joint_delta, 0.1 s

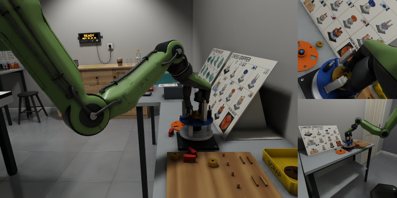R joints 18 8 102 -83 11, 565 -227 115, 0 -3 -100, 98 -19 0, 9, tips 16 30 124, 15 62 125, 6 45 63, -10 43 55. Torso joints 765. Base. Camera 53 -676 352, 56 78 -27, 80 -59 -5

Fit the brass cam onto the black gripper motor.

R507502506486499502t500499500i499503500m500500500r500499500
